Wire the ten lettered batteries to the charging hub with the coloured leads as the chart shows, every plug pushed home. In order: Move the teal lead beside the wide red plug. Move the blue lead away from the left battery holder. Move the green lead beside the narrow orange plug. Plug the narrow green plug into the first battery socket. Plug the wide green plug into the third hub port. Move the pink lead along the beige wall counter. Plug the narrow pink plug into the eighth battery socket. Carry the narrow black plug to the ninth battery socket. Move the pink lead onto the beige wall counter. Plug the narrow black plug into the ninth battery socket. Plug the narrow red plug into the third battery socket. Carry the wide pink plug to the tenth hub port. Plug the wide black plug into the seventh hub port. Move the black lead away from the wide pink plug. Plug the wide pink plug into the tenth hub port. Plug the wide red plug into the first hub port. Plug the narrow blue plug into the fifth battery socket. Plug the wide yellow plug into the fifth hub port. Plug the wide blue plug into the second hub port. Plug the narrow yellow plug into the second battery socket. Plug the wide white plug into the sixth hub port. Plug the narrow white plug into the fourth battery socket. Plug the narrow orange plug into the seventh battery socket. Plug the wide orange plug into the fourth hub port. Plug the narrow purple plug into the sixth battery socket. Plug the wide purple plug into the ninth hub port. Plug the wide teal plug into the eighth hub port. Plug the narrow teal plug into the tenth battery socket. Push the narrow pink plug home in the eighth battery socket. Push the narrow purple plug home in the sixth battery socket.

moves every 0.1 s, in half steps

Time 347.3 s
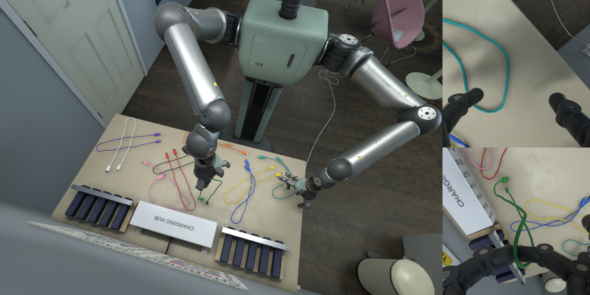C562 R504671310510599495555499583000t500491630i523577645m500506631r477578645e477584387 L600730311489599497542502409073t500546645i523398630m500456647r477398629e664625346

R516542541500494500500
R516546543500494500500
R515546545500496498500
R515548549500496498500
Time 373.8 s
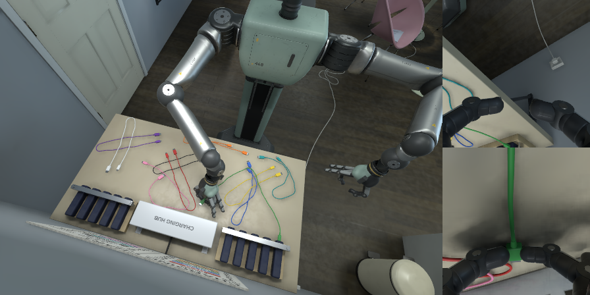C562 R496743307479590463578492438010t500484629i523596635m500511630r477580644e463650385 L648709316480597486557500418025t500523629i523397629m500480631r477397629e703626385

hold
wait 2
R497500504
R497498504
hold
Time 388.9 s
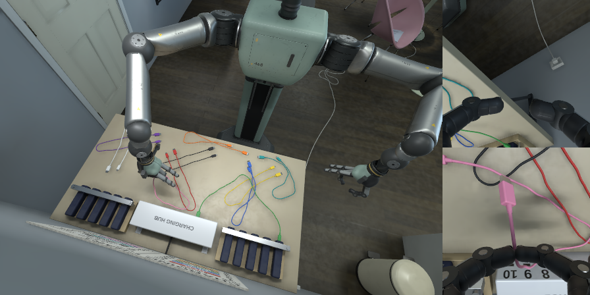C562 R443715326500599489599499487000t500490629i523592638m500506631r477588640e441615404 L648709316480597486557500418025t500523629i523397629m500480631r477397629e703626386

R531436499500460498500i500499500
R535432499500456498500t500503498i500497502m500495497r500499500
R540430500500450500500t500504498i500495503m500494496r500498501
R546430501500442500500i500493504m500493496r500496502
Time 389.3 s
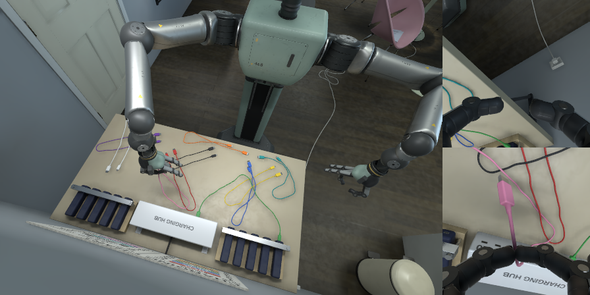C562 R451700325504599489598498521000t500490629i523588640m500506631r477587641e442607405 L648709316480597486557500418025t500523629i523397629m500480631r477397629e703626386

R552436502502438500500t500505497i500494503m500492495r500494503
R556444505502434500500i500494503m500491495
R560450505500432500500i500495503r500495503e528458486
R560458507500432500500i500496502r500496502
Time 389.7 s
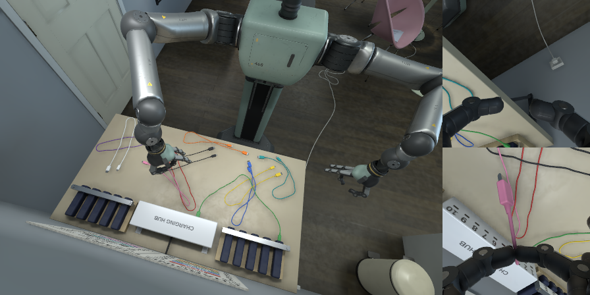C562 R463688325508599493576498565000t500490629i523581644m500506631r477581644e447598403 L648709316480597486557500418025t500523629i523397629m500480631r477397629e703626386

R559468509500432500500i500497501
R559482511500434500500
R560500515500434500500r500499500
R559520521500434500500
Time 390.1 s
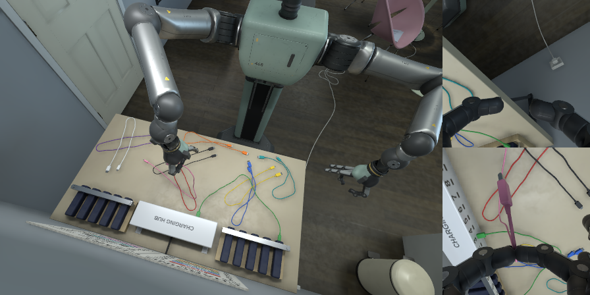C562 R477684328510599498533499594000t500490629i523578645m500506631r477578645e452593401 L648709316480597486557500418025t500523629i523397629m500480631r477397629e703626385

R557540525500436500500
R557554527500440500500m500492495
R553558526500446498500m500491495e512526474
R549560526500452500500m500492495e512532472
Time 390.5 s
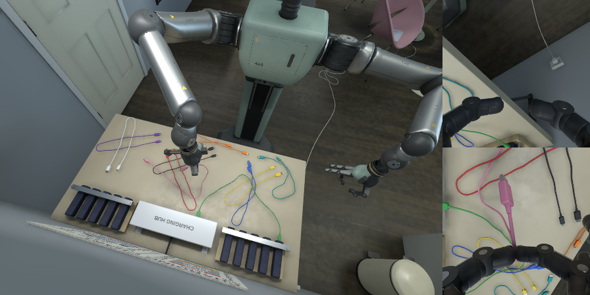C562 R490695333510599503488498599000t500490629i523578645m500506631r477578645e454596396 L648709316480597486557500418025t500523629i523397629m500480631r477397629e703626385

R547562525500458500500t500503498i500501500m500495497r500501500
R545564525500468500500t500503499i500504499r500504499
R539564522500478500500i500506497r500506497
R535564522500488500500i500506497r500506497
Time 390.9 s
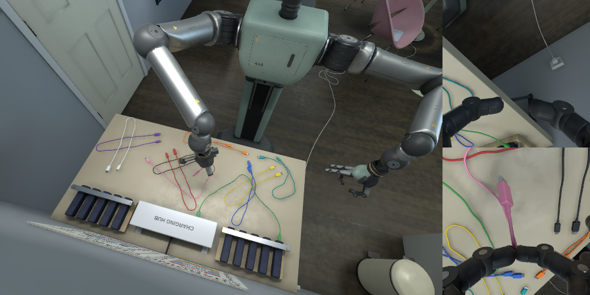C562 R500709337509599506463498593000t500490629i523581644m500506631r477581644e457602391 L648709316480597486557500418025t500523629i523397629m500480631r477397629e703626385

R533566521500494498500i500506497r500505497
R531564519498496498500m500495497r500504497
R531558519498498500500i500503498r500503498
R533556521
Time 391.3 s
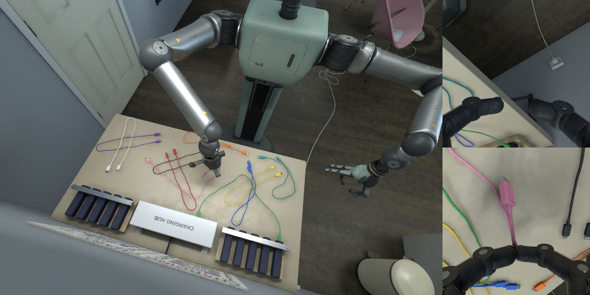C562 R508723341509599506460498592000t500490629i523587641m500506631r477586641e460611386 L648709316480597486557500418025t500523629i523397629m500480631r477397629e703626385

R535550524r500502499
R537544524500498500500e521524481
R537540524
R535534524
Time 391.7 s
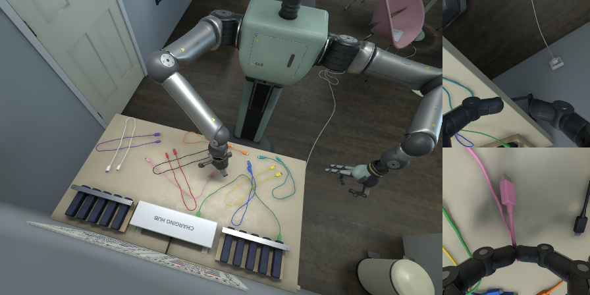C562 R516734346509599506459498591000t500490629i523588640m500506631r477588640e464617382 L648709316480597486557500418025t500523629i523397629m500480631r477397629e703626386

R531532521
R526530518
R520524515
R516520513
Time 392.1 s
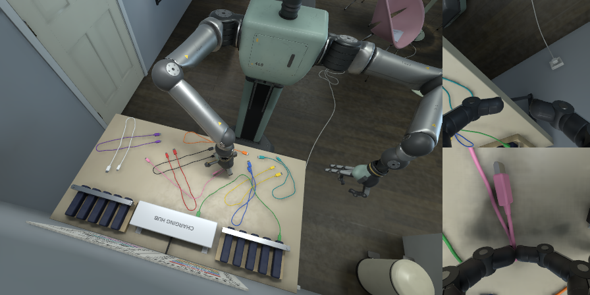C562 R522740349509599506459498591000t500490629i523588640m500506631r477588640e467622380 L648709316480597486557500418025t500523629i523397629m500480631r477397629e703626385

R509512509
Rt500503498r500499500
Rt500504498i500495503m500493496r500498502
Rr500495503
